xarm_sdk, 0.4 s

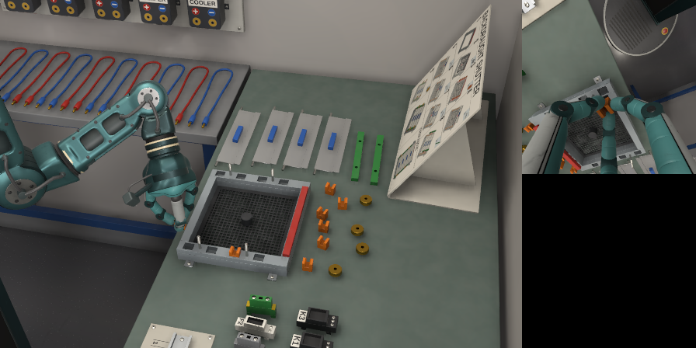R 344 48 105, 1 0 -100, -30 96 0, 12, tips 0 -16 153, 10 6 151, -14 8 152. Base. Camera 490 -888 1022, 2 75 -66, 100 -5 -4
arm.set_servo_cartesian([344.1, 47.8, 105.4, -179.8, 0.3, -162.8])
arm.set_gripper_position(71)
arm.move_thumb(0.0, -15.5, 152.5)
arm.move_index(9.8, 5.7, 150.6)
arm.move_middle(-14.3, 8.3, 152.4)
base.move(0.0, 0.0, 0.0)

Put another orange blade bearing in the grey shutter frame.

arm.set_servo_cartesian([347.4, 47.8, 104.1, -179.9, 0.0, -162.8])
arm.set_gripper_position(0)
arm.move_thumb(0.0, -10.5, 150.3)
arm.move_index(9.0, 4.2, 149.8)
arm.move_middle(-9.4, 3.3, 149.5)
base.move(1.3, 0.0, 0.0)
